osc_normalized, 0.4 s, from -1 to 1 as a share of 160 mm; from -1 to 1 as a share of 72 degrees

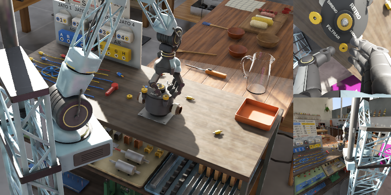R 562 143 992, 0 -1 -100, 98 -22 0, 39, tips 0 -32 176, 30 30 178, 0 30 178, -30 30 178. Base. Camera -321 -1158 2010, 43 71 -56, 87 -50 4

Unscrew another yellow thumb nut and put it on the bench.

[0.012, 0.006, 0.000, 0.001, -0.001, -0.552, 0.49, 0.000, 0.000, 0.000, 0.000, 0.000, 0.000, 0.000, 0.000, 0.000, 0.000, 0.000, 0.000, 0.000, 0.000, 0.000]
